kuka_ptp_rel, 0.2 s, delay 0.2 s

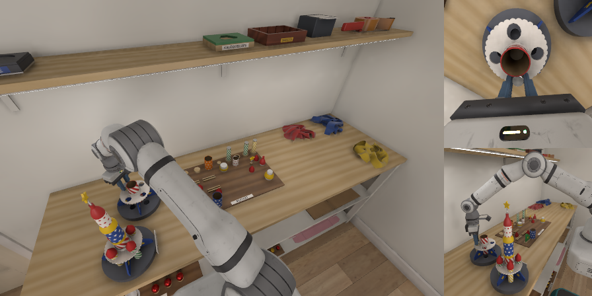R joints -26 56 70 0 54 162, 665 294 894, -1 -1 -100, -70 72 0, 23. Torso joints 547. Camera 0 115 1586, 68 -31 -66, -42 -91 0

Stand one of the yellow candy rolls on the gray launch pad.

PTP_REL {A1 0.01, A2 0.04, A3 0.00, A4 0.04, A5 -0.10, A6 -0.03}
GRIP(38.0)
